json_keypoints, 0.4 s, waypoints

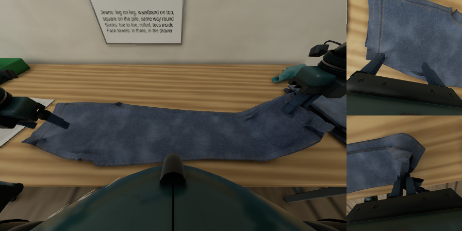R 353 -357 969, 0 1 -100, 0 -100 -1, 9. L 336 405 915, 24 -1 -97, -1 -100 1, 100. Base. Head 0 48. Camera 109 0 1212, 67 0 -74, 0 -100 0
{"right": {"points": [353.0, -357.6, 1089.4, 353.6, -342.4, 969.5, 353.4, -371.6, 969.4]}, "left": {"points": [307.4, 406.4, 1031.6, 335.7, 345.6, 915.5, 337.2, 465.2, 914.8]}, "base": [0.0, 0.0, 0.000], "head": [-0.001, 0.837]}

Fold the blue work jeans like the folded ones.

{"right": {"points": [354.8, -300.7, 1133.3, 355.4, -291.2, 1013.0, 355.3, -316.3, 1013.6]}, "left": {"points": [341.7, 421.4, 1049.2, 355.7, 361.4, 930.1, 357.2, 481.0, 930.1]}, "head": [-0.002, 0.837]}
